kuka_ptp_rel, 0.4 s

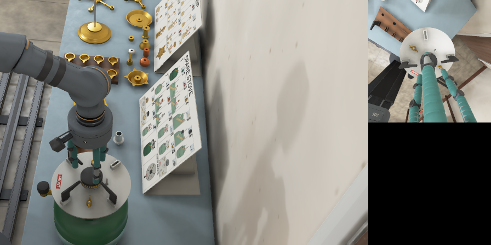R joints 30 -34 11 110 -19 69 -97, 504 -59 340, 1 1 -100, 99 -15 1, 66. Torso joints 830. Camera 568 -783 1391, 13 64 -76, 99 -3 15

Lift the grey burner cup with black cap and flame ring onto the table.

PTP_REL {A1 0.16, A2 -0.14, A3 0.94, A4 0.92, A5 0.84, A6 -2.09, A7 0.10}
